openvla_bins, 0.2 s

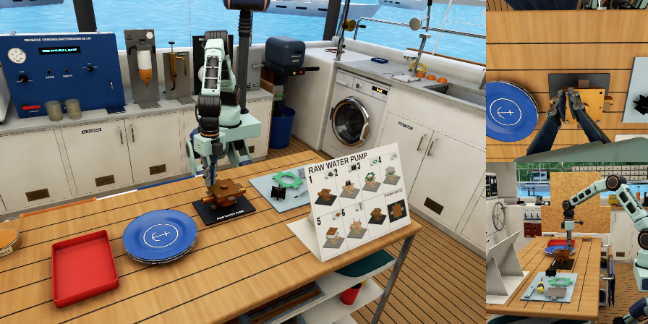R -119 65 1137, -5 87 49, 73 -31 61, 8. Base. Camera 745, 5 -86 -50

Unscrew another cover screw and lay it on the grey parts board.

128 128 128 132 50 83 0 128 128 128
